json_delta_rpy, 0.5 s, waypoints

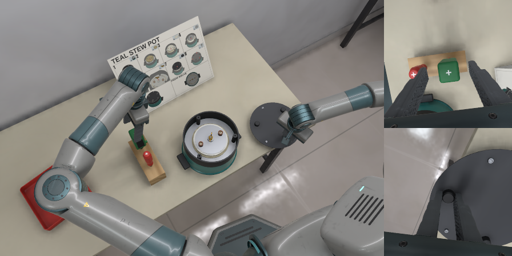R 451 -249 44, 7 -16 -99, 91 42 0, 21. L 613 343 259, -4 21 -98, 99 17 0, 72. Base. Camera 121 308 1227, 40 -15 -91, -36 -93 0

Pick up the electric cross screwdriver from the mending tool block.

{"right": {"position": {"x": 2.0, "y": 49.3, "z": 113.4}, "rotation": {"roll": -0.2, "pitch": 0.0, "yaw": -0.5}, "grip": 0.00}, "left": {"position": {"x": 0.4, "y": -0.9, "z": -90.4}, "rotation": {"roll": -0.2, "pitch": -0.2, "yaw": 0.0}}, "base": {"forward": 0.1, "left": -0.2, "turn_left": 0.0}}
